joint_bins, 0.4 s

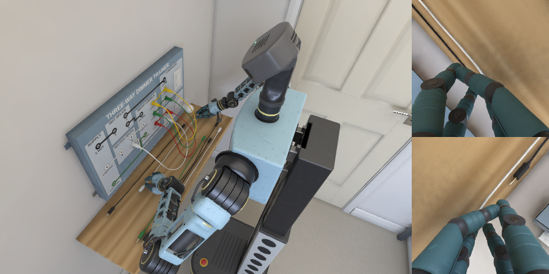R joints 56 79 -113 88 -105 -17 154, 455 -436 32, 73 23 -65, 38 65 66, 0, tips 18 17 125, 19 29 141, -19 11 140, -19 -10 140. L joints 25 41 -77 107 -13 -50 43, 452 81 33, 70 -23 -67, -40 66 -64, 0, tips 19 -23 125, 19 -32 139, -19 -10 140, -19 10 140. Torso joints 797. Base. Camera 2 545 1016, 26 -62 -74, -90 -43 5

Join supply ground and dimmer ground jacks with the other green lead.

128 115 126 111 120 125 142 0 128 128 128 128 128 128 128 128 128 128 128 128 134 122 125 113 130 136 130 0 128 128 128 128 126 129 128 128 128 128 128 128 128 128 128 128
